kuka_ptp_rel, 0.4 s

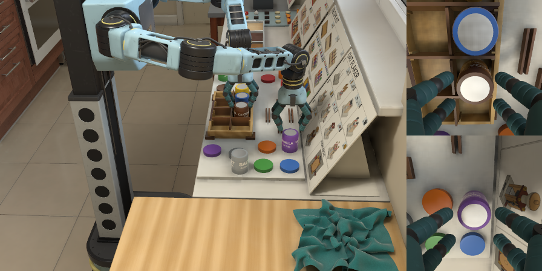R joints 88 32 -102 69 93 -77 37, 575 -203 867, 0 1 -100, 100 0 0, 47, tips 18 -32 131, 19 32 131, -19 32 131, -19 -32 131. L joints 86 10 -102 91 -95 77 82, 417 -35 854, 1 0 -100, 100 -1 1, 47, tips 19 31 130, 19 -32 131, -19 -31 131, -19 32 131. Torso joints 681. Base. Camera 480 -1524 1673, -11 84 -54, 99 10 -5

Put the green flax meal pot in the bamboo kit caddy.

R: GRIP(47.9)
L: PTP_REL {A1 2.81, A2 15.01, A3 0.21, A4 15.66, A5 0.03, A6 1.11, A7 0.35}
L: GRIP(48.1)
L: SET_index({index_x 0.0, index_y 1.2, index_z 0.0})
L: SET_ring({ring_x 0.0, ring_y -1.0, ring_z 0.0})
